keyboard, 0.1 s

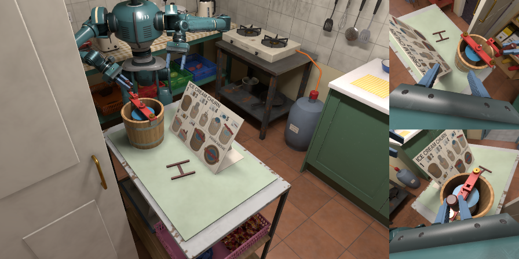R -331 709 1183, 76 63 -18, -23 0 -97, 21. L -104 653 1276, -17 75 -64, -97 0 25, 67. Base. Camera 1835, 0 64 77, 100 0 0

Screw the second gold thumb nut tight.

R> x20 L> d9 r4 w2 k2 q4
